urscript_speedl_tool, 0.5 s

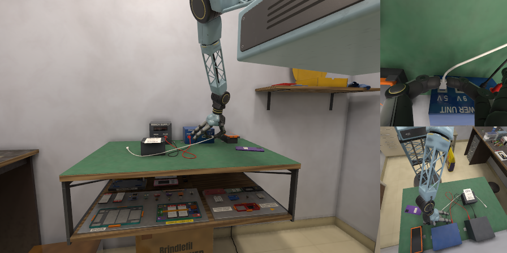R 144 210 1089, -11 94 33, -98 -4 -21, 9, tips 0 -18 156, 30 126 155, 0 14 159, -30 126 156. Camera 1076, 0 12 99, 100 -1 0

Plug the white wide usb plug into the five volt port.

speedl(in_tool([-0.012, 0.000, 0.009, -0.05, 0.00, -0.02]), a=5)
rq_move(255)
set_thumb([0.000, 0.000, 0.000])
set_index([0.000, 0.000, 0.000])
set_middle([0.000, 0.000, 0.000])
set_ring([0.000, 0.000, 0.000])
